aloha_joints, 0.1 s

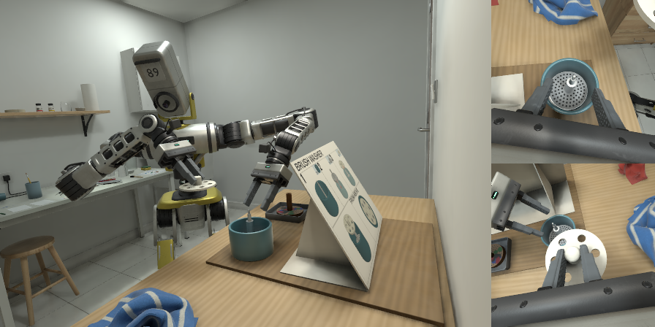R joints 71 17 -57 112 -123 85 -148, 447 66 226, 45 53 -72, 77 -64 0, 23. L joints 114 70 -123 110 -62 40 144, 472 222 140, 36 -58 -73, -86 -51 -1, 62. Torso joints 336. Base. Camera 1194 105 375, -98 13 -16, 15 99 -9
[1.998, 1.229, -2.140, 1.918, -1.083, 0.696, 2.518, 0.56, 1.246, 0.289, -0.995, 1.962, -2.152, 1.482, -2.580, 0.21, 0.336, 0.000, 0.000, 0.000]

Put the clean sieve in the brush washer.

[2.077, 1.329, -2.104, 1.944, -1.064, 0.840, 2.510, 0.68, 1.258, 0.201, -1.049, 1.859, -2.206, 1.440, -2.577, 0.00, 0.336, 0.000, 0.000, 0.000]
